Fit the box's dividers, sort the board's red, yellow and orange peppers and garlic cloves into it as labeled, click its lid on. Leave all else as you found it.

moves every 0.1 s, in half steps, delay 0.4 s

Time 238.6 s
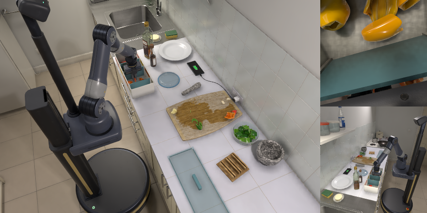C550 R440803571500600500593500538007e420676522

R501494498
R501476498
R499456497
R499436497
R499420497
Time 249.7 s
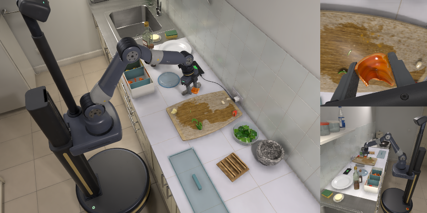C550 R531774513521597488567495574047e450675490

R385496567508514506500
R386496565508516508500
R386496565508516508500
R385496567508516508500
R385496567506516507500
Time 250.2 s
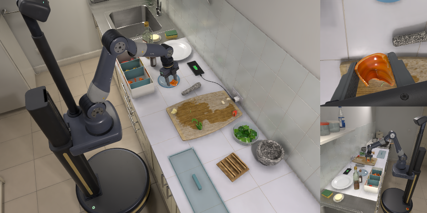C550 R501773531514599492577494564047e435667494

R385496567505516509500
R388498566507514510500
R393500564507514510500
R402502557506514507500
R420502548504512506500
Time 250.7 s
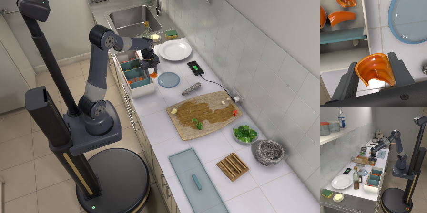C550 R470772549508600496586495551047e422663498

R441502535504508506500
R465500520503506503500
hold
R497498501
hold
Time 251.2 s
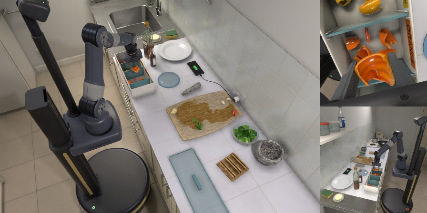C550 R441773566501600499592499539047e413663504

hold
hold
hold
R503500497
hold
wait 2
